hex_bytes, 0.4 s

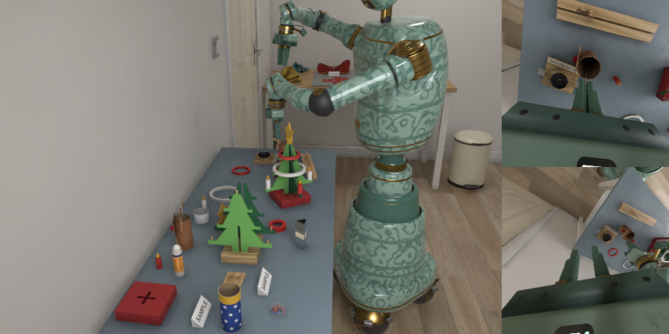R 122 361 1942, -14 99 -9, 58 1 -82, 24. L 85 602 1677, 1 100 1, -1 1 -100, 2. Base. Camera 1484, -2 40 92, 100 4 0

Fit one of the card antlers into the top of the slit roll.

800800800800800800C787F97FD80A800800800DB8800800800
